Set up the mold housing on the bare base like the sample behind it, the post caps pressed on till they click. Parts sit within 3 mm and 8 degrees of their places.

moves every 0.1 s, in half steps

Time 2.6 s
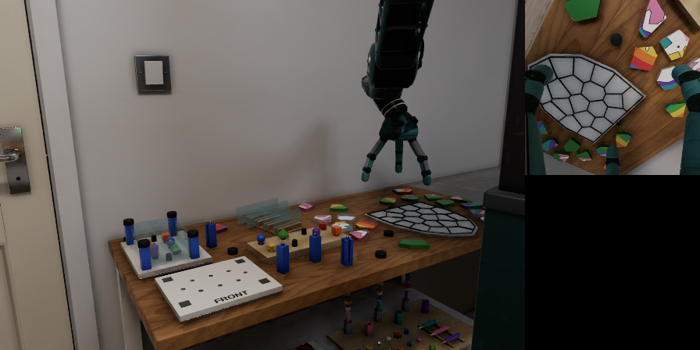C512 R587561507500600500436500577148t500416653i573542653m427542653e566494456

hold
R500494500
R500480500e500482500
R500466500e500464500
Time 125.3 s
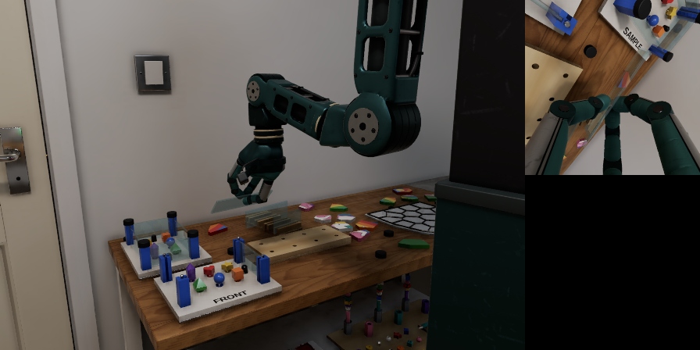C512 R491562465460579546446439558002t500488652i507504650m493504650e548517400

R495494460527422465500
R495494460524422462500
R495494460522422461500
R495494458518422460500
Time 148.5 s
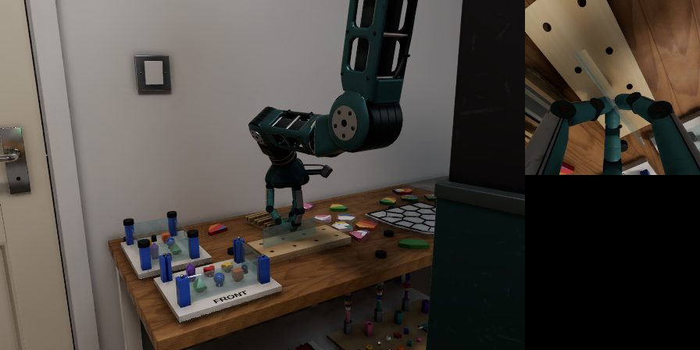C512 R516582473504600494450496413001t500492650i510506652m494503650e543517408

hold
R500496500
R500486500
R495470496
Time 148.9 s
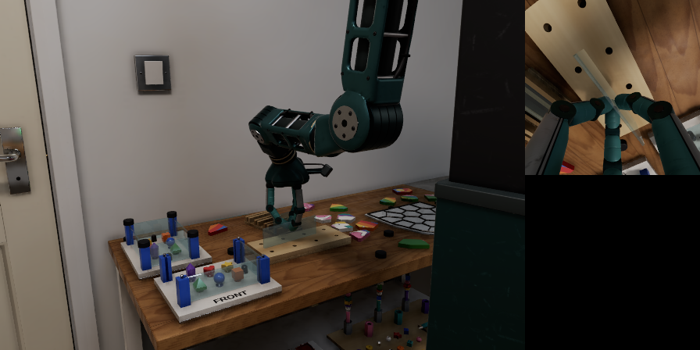C512 R516581473504600494450496413001t500492650i510506652m494503650e543517408

R487458489
R466452476
R446452460500502500500
R426458445
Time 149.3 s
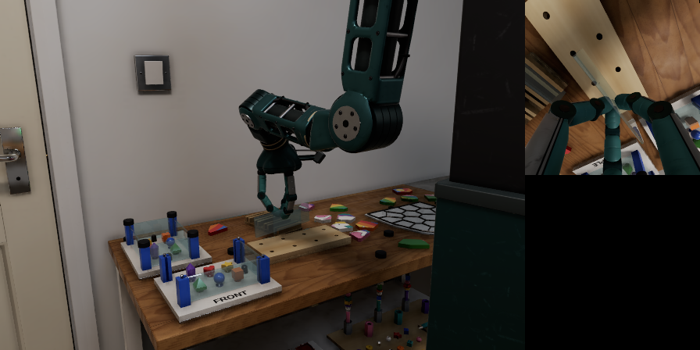C512 R509572468504600494450497413001t500492650i510506652m494504650e542517407

R415466434
R410470431
R408472430
R408474430
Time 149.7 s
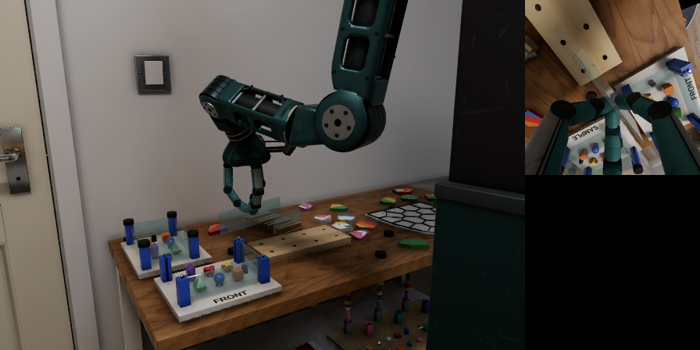C512 R494566456504600495450497414001t500492650i510506652m494504650e536516408

R410476429499500504500
R417486435502498507500
R427502443502496507500
R450520461497500501500
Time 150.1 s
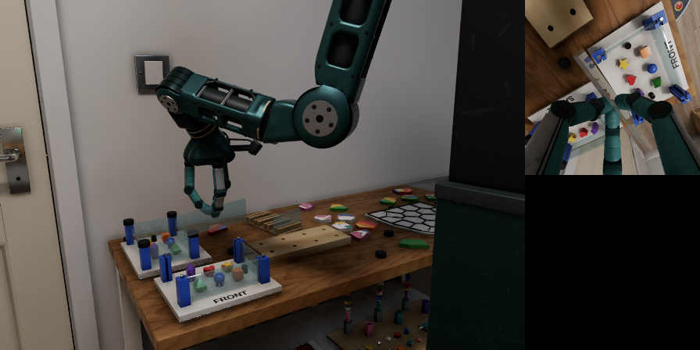C512 R476562442501600496451497413001t500492650i510506652m494504650e527514407

R475532481494506494500
R491524495
hold
hold
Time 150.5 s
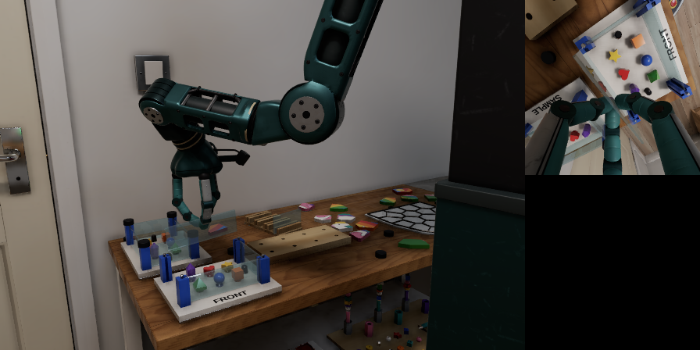C512 R471567438504600494448496414001t500492650i510506652m494504650e523513408

R502500501
hold
R500506500496498505500
R499510502492498510500
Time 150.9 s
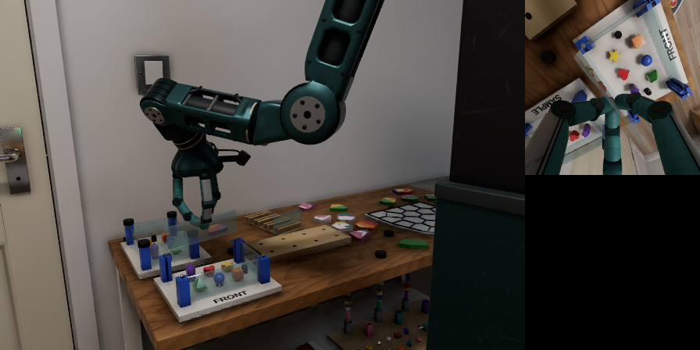C512 R471567438502600493449495414001t500492650i510506652m494504650e524513408

R499512502491496514500
R499510502494496513500
R500510500
R500508500499500504500
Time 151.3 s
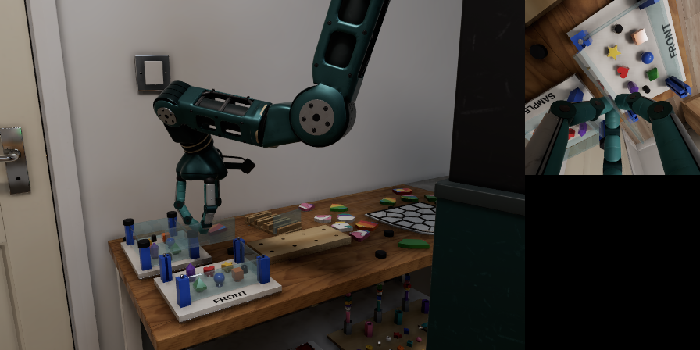C512 R471570438495599488452487413001t500492650i510506652m494504650e527514408

R502508501
R503508503
R503510503
R502512501
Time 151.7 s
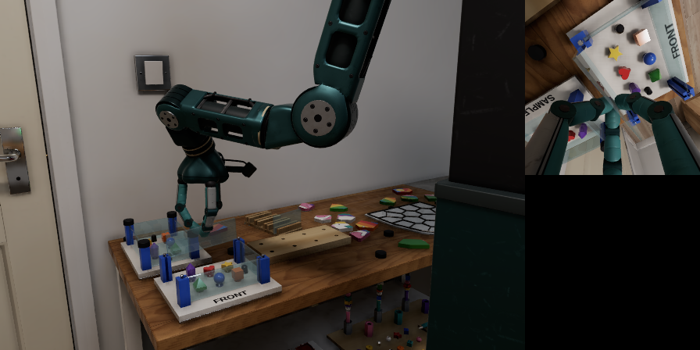C512 R471571439494599488452487414001t500492650i510506652m494504650e528514408

R503512499
hold
hold
hold
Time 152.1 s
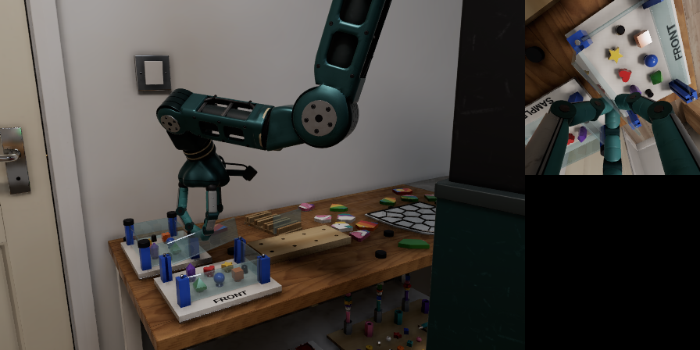C512 R471573438494599488451487414001t500492649i510506652m494504650e528515407

R500490500
R500482500
R500476500
R500476500
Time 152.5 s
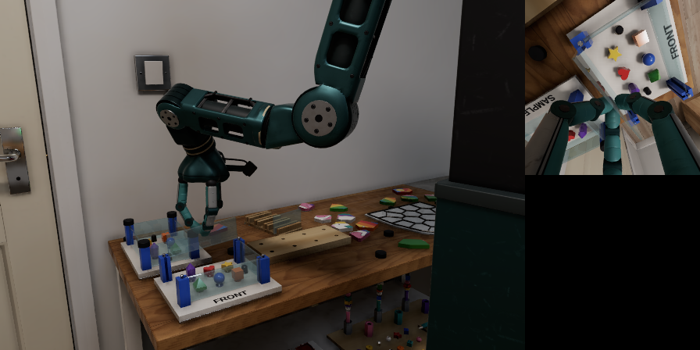C512 R471570438494599488452487414001t500492650i510506653m494504650e528515407

R499474502
R499476502
R500484500
R500494500
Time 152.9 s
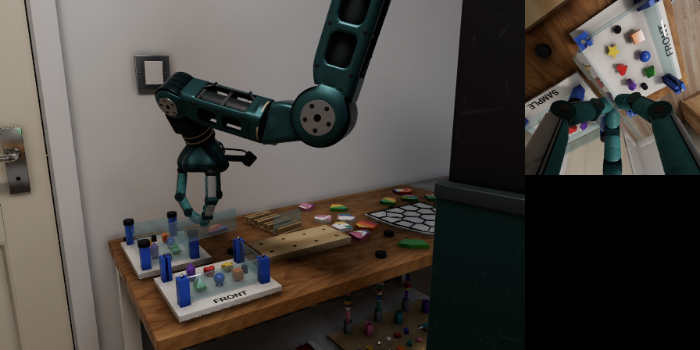C512 R471565439494599488452487414001t500492650i510506653m494504650e527514408

hold
hold
R505482504500498500500
R515466512
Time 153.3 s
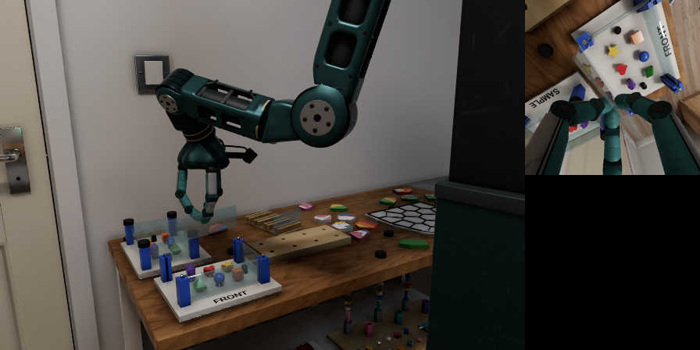C512 R472563439494599488452487413001t500492650i510506653m494504650e528514408

R538468530501500498500
R560484546502502494500
R579504559502502494500
R585516566504500495500
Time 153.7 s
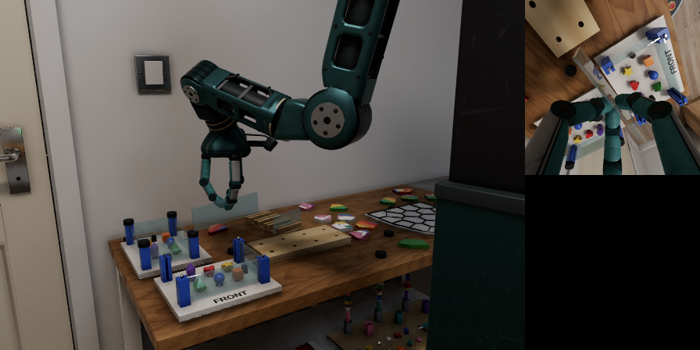C512 R485561449497599489451489414001t500492650i510506653m494504650e533515408

R591522568505500493500
R588522569505500493500
R588524569504500495500
R587528566504500495500
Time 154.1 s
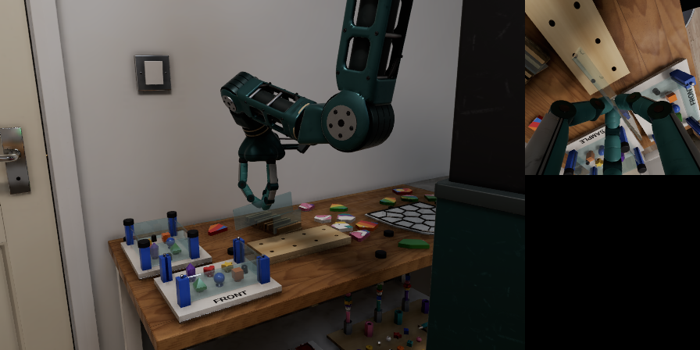C512 R503566463500600491451492413001t500492650i510506653m494504650e540517408

R577536559506500494500
R561544549
R540548531503500497500
R520542515
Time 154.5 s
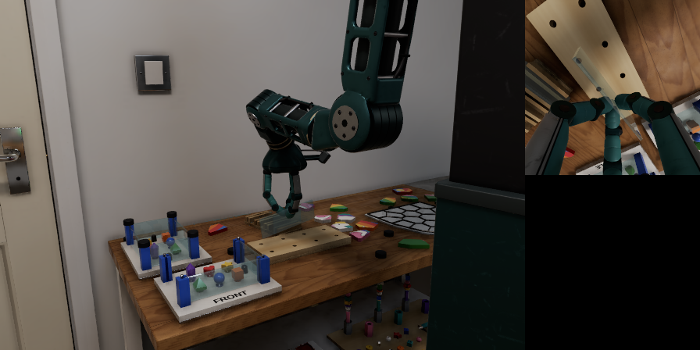C512 R515574472503600493451495413001t500492650i510506653m494504650e543517408

R504526506
R499510502503500499500
hold
hold
